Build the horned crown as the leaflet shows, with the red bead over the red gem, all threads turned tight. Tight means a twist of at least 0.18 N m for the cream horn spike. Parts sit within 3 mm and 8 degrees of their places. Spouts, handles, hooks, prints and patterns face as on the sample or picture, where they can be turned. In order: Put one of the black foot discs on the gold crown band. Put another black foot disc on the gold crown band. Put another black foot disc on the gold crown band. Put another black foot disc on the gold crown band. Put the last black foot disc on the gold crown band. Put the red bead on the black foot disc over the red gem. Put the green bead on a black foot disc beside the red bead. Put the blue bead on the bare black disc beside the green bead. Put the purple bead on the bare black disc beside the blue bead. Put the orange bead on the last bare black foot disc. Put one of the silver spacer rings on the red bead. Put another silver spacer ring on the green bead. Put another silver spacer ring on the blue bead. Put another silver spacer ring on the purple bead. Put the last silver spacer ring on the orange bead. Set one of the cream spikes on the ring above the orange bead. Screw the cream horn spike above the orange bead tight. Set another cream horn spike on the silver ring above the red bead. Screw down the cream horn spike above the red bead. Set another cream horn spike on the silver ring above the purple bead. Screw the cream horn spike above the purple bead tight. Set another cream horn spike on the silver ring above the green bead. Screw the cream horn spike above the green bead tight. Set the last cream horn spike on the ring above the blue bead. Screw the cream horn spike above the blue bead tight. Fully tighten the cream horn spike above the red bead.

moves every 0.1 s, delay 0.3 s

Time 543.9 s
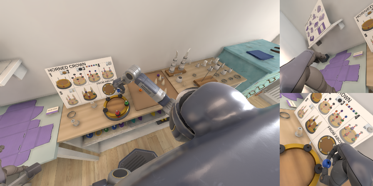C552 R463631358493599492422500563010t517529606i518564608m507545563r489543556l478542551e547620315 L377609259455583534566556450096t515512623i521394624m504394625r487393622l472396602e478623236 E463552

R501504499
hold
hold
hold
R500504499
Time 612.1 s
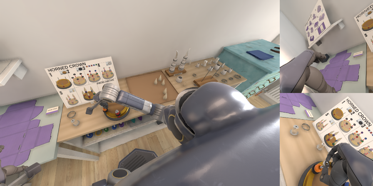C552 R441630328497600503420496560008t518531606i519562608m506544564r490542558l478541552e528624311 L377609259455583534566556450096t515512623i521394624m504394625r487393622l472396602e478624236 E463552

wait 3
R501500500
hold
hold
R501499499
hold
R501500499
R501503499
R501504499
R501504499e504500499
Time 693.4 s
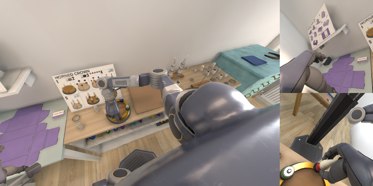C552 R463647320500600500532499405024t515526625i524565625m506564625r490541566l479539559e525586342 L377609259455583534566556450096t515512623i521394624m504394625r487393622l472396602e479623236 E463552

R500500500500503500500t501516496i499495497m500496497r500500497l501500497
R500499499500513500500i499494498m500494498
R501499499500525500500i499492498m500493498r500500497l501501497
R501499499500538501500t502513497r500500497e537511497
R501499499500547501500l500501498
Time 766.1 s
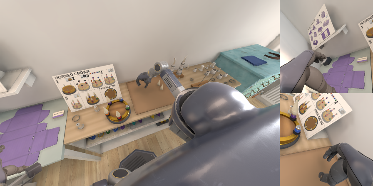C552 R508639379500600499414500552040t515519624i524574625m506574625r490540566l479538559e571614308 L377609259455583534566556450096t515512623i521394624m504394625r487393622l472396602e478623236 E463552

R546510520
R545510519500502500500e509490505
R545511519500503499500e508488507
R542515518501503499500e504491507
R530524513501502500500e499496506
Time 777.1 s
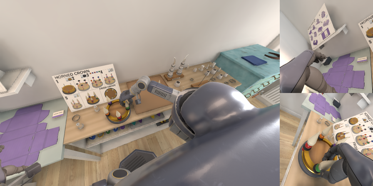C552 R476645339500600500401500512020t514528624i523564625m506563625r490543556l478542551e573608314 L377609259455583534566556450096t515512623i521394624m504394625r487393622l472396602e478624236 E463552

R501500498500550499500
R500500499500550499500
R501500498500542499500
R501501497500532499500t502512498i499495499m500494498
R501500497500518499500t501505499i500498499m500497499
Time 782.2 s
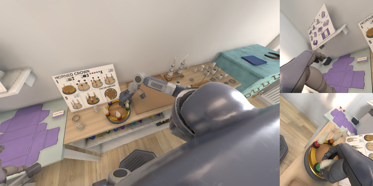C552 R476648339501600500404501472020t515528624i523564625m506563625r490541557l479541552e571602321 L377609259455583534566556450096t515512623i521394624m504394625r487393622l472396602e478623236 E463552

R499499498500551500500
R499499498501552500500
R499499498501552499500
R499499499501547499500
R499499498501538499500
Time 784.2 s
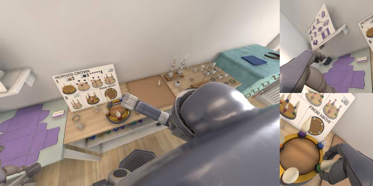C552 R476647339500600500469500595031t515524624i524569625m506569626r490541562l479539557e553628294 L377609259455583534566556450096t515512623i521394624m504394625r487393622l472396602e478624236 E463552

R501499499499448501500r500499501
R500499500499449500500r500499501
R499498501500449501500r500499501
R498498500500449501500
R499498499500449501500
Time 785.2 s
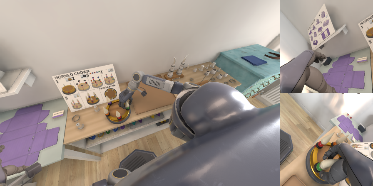C552 R476647339501600500420501440031t515523624i524570625m506569626r490540566l479539559e565597328 L377609259455583534565556450096t515512623i521394624m504394625r487393622l472396602e478623236 E463552

R500499499500463500500
R500499499500475500500t500505500i500495500m500494500
R501500499500488500500t501500500i500495500m500494500
Rt500502500i500499500m500499500
Rt500508498i499497499m500498498r500500499l500500499
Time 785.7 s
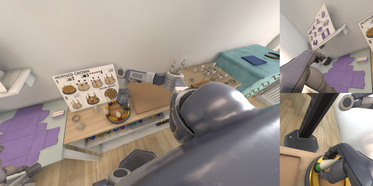C552 R476647339500600500496500400025t515526625i524566625m506566626r490540566l479539559e544589340 L377609259455583534566556450096t515512623i521394624m504394625r487393622l472396602e479623236 E463552

Rt501514496i499496498m500496497r500500497l500500497
R500500499501504500500t502516495i499494498m500494497l501500497e503498501
R500499499501514500500t502514496i499493498r500500497e512502498
R501499498500527500500m500493497r500500497l501501498
R501499498500540500500l501501498e536513487
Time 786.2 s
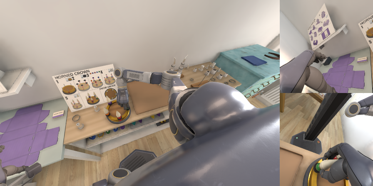C552 R476647339500600500507500400021t515528624i523564625m506564625r490540565l478539558e541588341 L377609259455583534566556450096t515512623i521394624m504394625r487393622l472396602e479623236 E463552

R501499499500548500500t502514496m500493498r500500497l500500498
R501499499500551501500r500500497l500500498e544517476
R501499498500551501500
R500499498500551500500r500501498l500501498
R500499498500551500500e532513470
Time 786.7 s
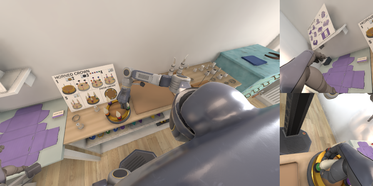C552 R476647339501600500452500412021t514528624i524564625m506564625r490540560l479540555e556593335 L377609259455583534566556450096t515512623i521394624m504394625r487393622l472396602e478624235 E463552

R500500498500550500500
R500500498500549500500r499501499l500501499
R500500498501549500500
R499500498501549500500e492535467
R499499498500550500500t504514496r500502499
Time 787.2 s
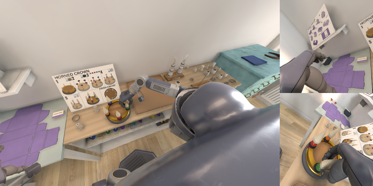C552 R476647339501600500401500489021t514528624i524564625m506564625r491541557l479541552e574601319 L377609259455583534566556450096t515512623i521394624m504394625r487393622l472396602e478624236 E463552

R499499498500552500500
R499499499501552500500
R499499498501549499500
R499499498500540499500
R499499498500529500500t502511498i500496499m500496498
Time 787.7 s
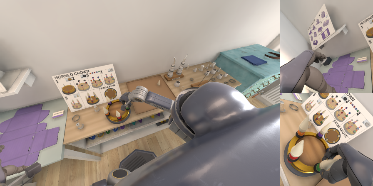C552 R476647339500600499432500574021t514528624i524564625m506563625r490543556l478542551e567619302 L377609259455583534566556450096t515512623i521394624m504394625r487393622l472396602e478624236 E463552

R500499498501515500500t501503500i500499500m500499500
Rt501499500i500501500m500501500
R500500498500500499500t501498500i500503500m500502500
Rt501497500i500504500m500503500
Rt500497500
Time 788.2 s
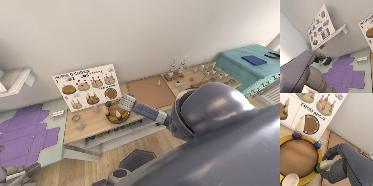C552 R476647339499600500490500599022t514527624i524564625m506564625r490543556l478542551e549629295 L377609259455583534566556450096t515512623i521394624m504394625r487393622l472396602e478624236 E463552

Rt500499500
R500499499i500501500m500503500r500499502l500499501
R500499499500498500500i500501500r500498506l500500503e503498504
R500500499500488500500i500501500r500499505l500499504e512496502
R501499500500476500500i500501500r500499503l501497504
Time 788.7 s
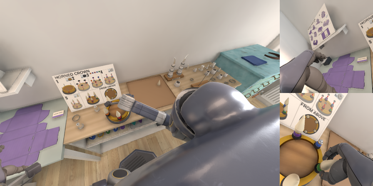C552 R476647339500600500490500599029t514524624i524568625m506567626r490543556l478542551e549629296 L377609259455583534566556450096t515512623i521394624m504394625r487393622l472396602e478624236 E463552

R501499500500463500500r500500502l501498505e537484509
R501499499500454500500r500500503
R501500499500450500500r500500502l500500502
R500500499500448501500r500500502l500500501
R500499499499448501500r500500502l500500501
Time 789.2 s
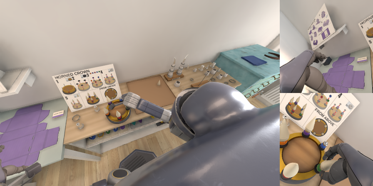C552 R476647339501600500457500590031t514524624i524569625m506570626r490541562l479539557e558625298 L377609259455583534566556450096t515512623i521394624m504394625r487393622l472396602e478624236 E463552

R500498500499450501500
R499498500500451501500r500499501
R499498500500451501500
R499498499500450501500
R499498499500449501500
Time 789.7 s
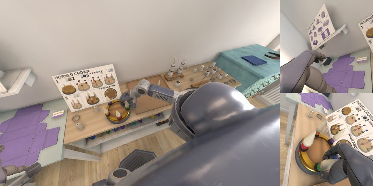C552 R476648339501600500401501516031t514524624i524569625m506570626r490541565l478539560e575604315 L377609259455583534565556450096t515512623i521394624m504394625r487393622l472396602e478624236 E463552

R499499498500448501500
R499499498500448500500
R499499498500449500500e453483526
R499499499500451500500t501504500i500496500m500495500
R500499499500459500500t501505500i500495500m500494500
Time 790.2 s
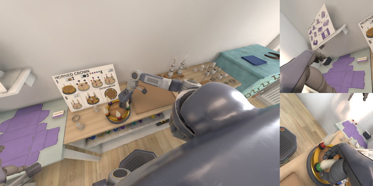C552 R476647339500600500429500429031t514524624i524569625m506570626r490540566l478539560e563595331 L377609259455583534565556450096t515512623i521394624m504394625r487393622l472396602e478623236 E463552

R500499498500471500500t500505500i500495500m500494500e472489509
R500499499500485500500t500502500i500495500m500494499
R500499499500495500500t499500500i500497500m500499500
Rt500506498i499497499m500497498
Rt500512497i499496499m500495498r500500497l501500498
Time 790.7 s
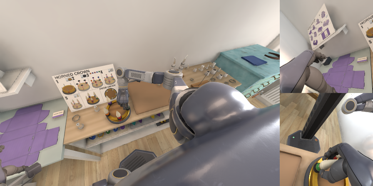C552 R476647339500600500502500400023t515527625i524565625m506565626r490540566l478539560e543587341 L377609259455583534566556450096t515512623i521394624m504394625r487393622l472396602e479623236 E463552

Rt501516496i499494498m500493497
Rr500500497l501500497
R501500499t500515496i499492498m500492497r500500497l501500497
Rr500500497
Rr500500497l500500498
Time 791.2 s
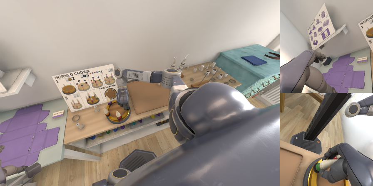C552 R476647339500600499507499400020t516528624i524564626m506563625r490540564l479539558e541586342 L377609259455583534566556450096t515512623i521394624m504394625r487393622l472396602e478623236 E463552

R501500499r500500497l500500498
hold
Rr500501498l500501498
R501500499501506500500
R501500499501516500500
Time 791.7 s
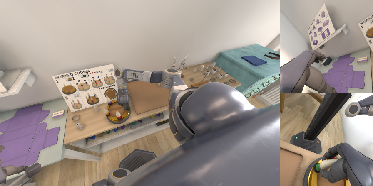C552 R476647339500600500507500400020t515529624i524564626m507563625r490540559l479539554e541587342 L377609259455583534566556450096t515512623i521394624m504394625r487393622l472396602e478624236 E463552

R501500499500529500500t502515496r499501499l500501499
R501500499500541500500e538513486
R501500499500549500500
R501500499500551500500t504515496m499492497r500501499l500501499e544515476
R501500499500551500500
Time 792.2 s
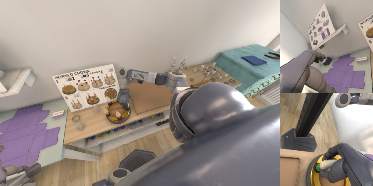C552 R477647339500600500474500403020t514529624i524563626m507563625r490541557l479541552e548589339 L377609259455583534566556450096t515512623i521394624m504394625r487393622l472396602e478623236 E463552

R501500499500552500500e538513471
R500500499500551500500
R501500499501548500500
R501501498501547500500
R500501498500546500500
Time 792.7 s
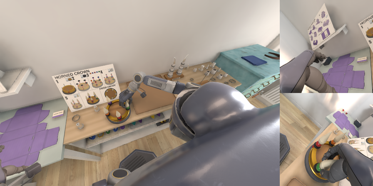C552 R476647339501600500406501466019t514529624i524563626m506563625r490542556l478542551e570597326 L377609259455583534566556450096t515512623i521394624m504394625r487393622l472396602e478624236 E463552

R500500498500547500500
R500500498500549500500
R500500499501551500500
R500500499501551499500
R499500499500549499500
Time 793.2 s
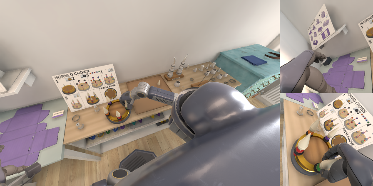C552 R476647339500600499414500552019t515529624i524563626m506563625r490542556l478542551e575608311 L377609259455583534566556450096t515512623i521394624m504394625r487393622l472396602e478624236 E463552

R500500499500540499500t504515496r500501500
R500500498501528499500t503511497i499495498m500495498
R500500498501515499500t501503500i500499500m500499500r499500500
R500500498500505499500t500499500i500501500m500501500r500499500
Rt501498500i500503500m500502500
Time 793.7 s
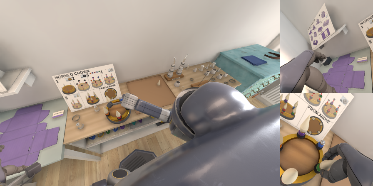C552 R476647339499600500482500598020t515528624i524563626m506563625r490542556l478542551e554627299 L377609259455583534566556450096t515512623i521394624m504394625r487393622l472396602e478624236 E463552

Rt501497500i500504500m500503500
Rt500496500i500505500m500505500
Rt500498500i500504500m500505500r500498503l500499501
Rr500499506l501498505
Ri499501500r500499505l500499504
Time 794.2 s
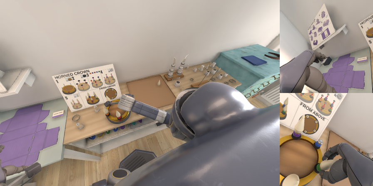C552 R476647339500600500490500600026t515525625i524567626m506566626r490542556l478542551e550628298 L377609259455583534566556450096t515512623i521394624m504394625r487393622l472396602e478624236 E463552

Rl500499503
R501500500500497500500r500500502l500499504
R501499500500488500500r500500502l501499504
R500499499500477500500r500500502e524491503
R500499499500463500500m500499500r500500502
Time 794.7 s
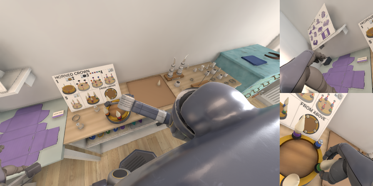C552 R476647339500600500489500599032t515524625i524570626m506570626r490540562l478540555e550628298 L377609259455583534566556450096t515512623i521394624m504394625r487393622l472396602e478624236 E463552

R501500499500453500500r500500502l500500501
R501500499500450501500r500500502e546463526
R501499499500449501500
R500499499499449500500
R500498499499451500500e511459534
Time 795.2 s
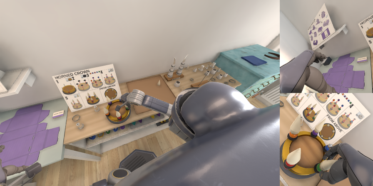C552 R476648339501600500433501574031t515524625i523570626m506570626r490540565l479539559e565621302 L377609259455583534565556450096t515512623i521394624m504394625r487393622l472396602e478623236 E463552

R499498500500452501500
R499498500500451502500
R499498499500450501500
R498498499500449501500
R499499498499448500500
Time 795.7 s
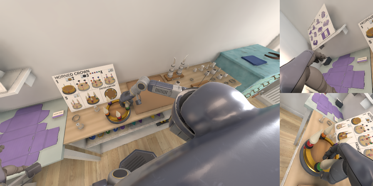C552 R477648339501600500400501491031t515524625i523570626m506569626r490540566l478539560e576599320 L377609259455583534565556450096t515512623i521394624m504394625r487393622l472396602e478624236 E463552

R499499498500448500500e456486528
R499499498500449501500
R500499499500450500500t500504500i500496500m500496500e453484520
R500499499500459500500t500506500i500494500m500494500
R500499498500470500500t500506500i500494500m500494500
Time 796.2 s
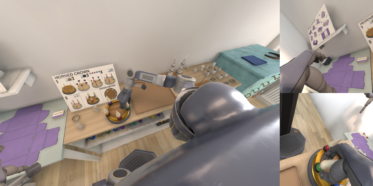C552 R476647339500600500451500413031t515524625i523570626m506569626r490540566l478539560e559591335 L377609259455583534566556450096t515512623i521394624m504394625r487393622l472396602e478623236 E463552

R501500498500483500500t500506500i500494500m500494500
Rt500502499i500498499m500499499
Rt500507498i500497499m500498499r500500499l500500499
Rt501513496i499495498m500495497r500500497l501500497
R500500499t501517495i499493498m500493497
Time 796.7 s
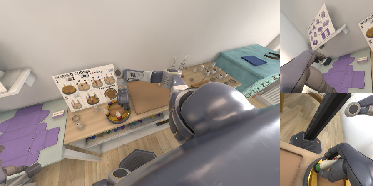C552 R477647339500600499507499400021t515527625i524564626m506563626r490540566l478539560e542586342 L377609259455583534566556450096t515512623i521394624m504394625r487393622l472396602e479623236 E463552

Rt501516496r500500497l501501497
R500499499501505500500i499492498r500500497l501500497
R500499499501515500500r500500497l500500498e512500499
R501500499500527500500r500500497l500500498
R501500499500540500500
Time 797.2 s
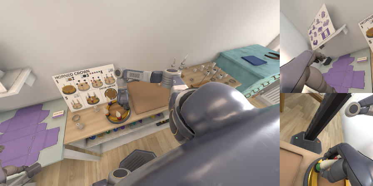C552 R476647339500600500506500400020t515529624i524564625m506563625r490540562l479540556e541586342 L377609259455583534566556450096t515512623i521394624m504394625r487393622l472396602e479623236 E463552

R500500499500549500500r500501497l500501498e544515481
R500500499500551500500
R500500499500551500500e543513474
R500500499500551500500r499501499l500501498
R500500499500550500500
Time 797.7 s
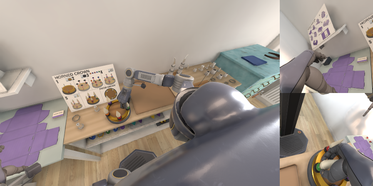C552 R476648339501600500442500419019t514529624i524564625m506563625r491540558l479540553e557591336 L377609259455583534566556450096t515512623i521394624m504394625r487393622l472396602e478624236 E463552

R500500499500547500500
R500500499500545500500r500501499l500501500
R500500499500545500500
R500500499500545500500
R500500499500547500500
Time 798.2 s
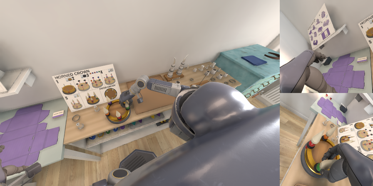C552 R476647339501600500400501498019t514529624i524564626m506563625r490542557l478541551e575597322 L377609259455583534566556450096t515512623i521394624m504394625r487393622l472396602e478624236 E463552

R500500499501550499500t504515496r500501499
R500500500501551499500
R500499500500551499500
R500500499500544499500
R500500499500533499500t502513496i498494498m500494498
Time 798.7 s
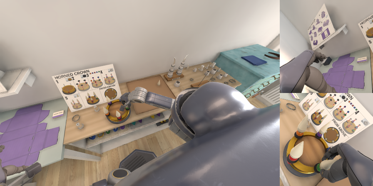C552 R476647339500600500435500576019t515529625i524563625m506563625r490543556l478542551e571614307 L377609259455583534566556450096t515512623i521394624m504394625r487393622l472396602e478624236 E463552

R501500499500519499500t501506498i499498499m500498499
Rt501500500i500501500m500501500
Rt501498500i501502500m500502500
Rt501497500i500503500m500503500
Rt500496500i500504500m500504500
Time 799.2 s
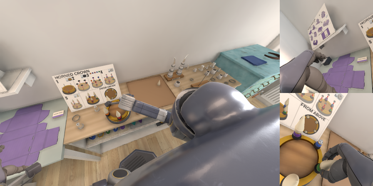C552 R476647339499600500490500599021t514528624i524564625m506563625r490543556l478542551e551627300 L377609259455583534566556450096t515512623i521394624m504394625r487393622l472396602e478624236 E463552

Ri500504500m500504500r500498504l501498502
Ri500503500m500503500l500499503
Rt501500500r500498507l501498505
Rt500501500l500499504
Rr500500504
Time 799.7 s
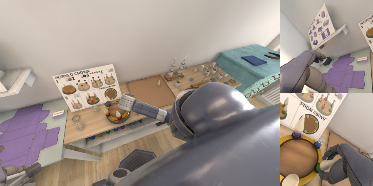C552 R476647339500600500490500599031t515523625i524569625m506569625r490542558l478541552e551627300 L377609259455583534566556450096t515512623i521394624m504394625r487393622l472396602e478624236 E463552

R500499499500491500500r500500502l500500502e510496504
R500499499500480500500r500500502
R500499499500467500500r500500502l500500502e535483509
R500499499500456500500
R501500499500450500500l501500501
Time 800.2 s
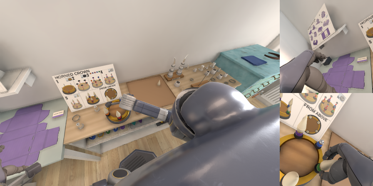C552 R476647339500600500480500598031t515524625i524570625m506570625r490540564l478540557e552626301 L377609259455583534566556450096t515512623i521394624m504394625r487393622l472396602e478624236 E463552

R501500498500448501500
R501499499499450501500
R500499499499452501500
R499498500500454501500
R499498500500455501500
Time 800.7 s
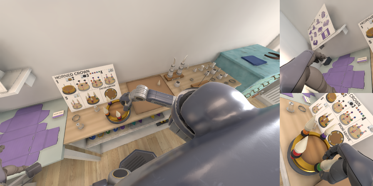C552 R476648339501600500413501549031t515524625i524570625m506570625r490541566l479540559e573611310 L377609259455583534565556450096t515512623i521394624m504394625r487393622l472396602e478623236 E463552

R499498500500454501500
R499498499500452501500
R499499498499450501500
R499499498500448500500
R499499499500448500500e454488526
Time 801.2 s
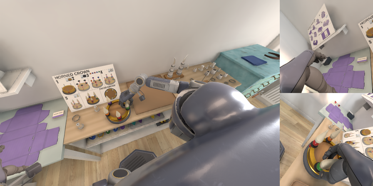C552 R477648339501600500406501465031t515524625i524570625m506570625r490541566l479540559e574593326 L377609259455583534565556450096t515512623i521394624m504394625r487393622l472396602e478623236 E463552

R499499499500449500500
R499499498500453500500t500506500i500495500m500495500e455486517
R500499498500463500500
R501499499500475500500t500506500i500494500m500495500
R501500499500488500500t500500499i500494500m500495500
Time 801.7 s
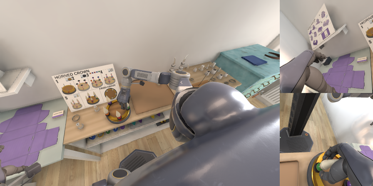C552 R476647339500600500476500403031t515524625i524570625m506569625r490541566l479540559e552587339 L377609259455583534566556450096t515512623i521394624m504394625r487393622l472396602e478624235 E463552

Rt500503499i499498500m500499500
R500500499t500509498i499497499m500498499r500500499
Rt501515497i499495498m500496498r500500497l500500497
Rt501517495i499493497m500494497
Rt501517495i499492497m500493497r500500497
R500499498501509500500t501520493i498490497m500491496r500500497l501500498
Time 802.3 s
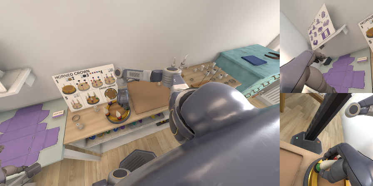C552 R476647339500600500507500400022t515528625i524564626m506564626r490541566l479540559e541584343 L377609259455583534566556450096t515512623i521394624m504394625r487393622l472396602e478624236 E463552

R500499498500520500500l501501498e518503496
R500499498500533500500r500500497l500501498
R500499498500544500500l500500498e541512486
R500499498500550501500t502520494r500501497l500500498
R500499499500551500500e546512477
